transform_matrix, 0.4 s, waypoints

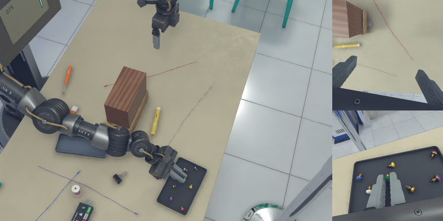R 880 -186 28, 78 6 -62, 7 -100 0, 10. L 611 167 289, 0 0 -100, 0 100 0, 110. Camera 1050 -713 1388, -22 47 -86, 88 47 3
right matrix: 0.621 0.071 0.781 0.880 0.041 -0.997 0.058 -0.186 0.783 -0.004 -0.622 0.028; gripper: 0.010
left matrix: -1.000 0.000 -0.002 0.611 0.000 1.000 0.000 0.167 0.002 0.000 -1.000 0.289; gripper: 0.110

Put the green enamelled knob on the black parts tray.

right matrix: 0.621 0.070 0.781 0.881 0.041 -0.998 0.057 -0.186 0.783 -0.003 -0.622 0.021; gripper: 0.000
left matrix: -1.000 0.000 -0.001 0.611 0.000 1.000 0.000 0.166 0.001 0.000 -1.000 0.289
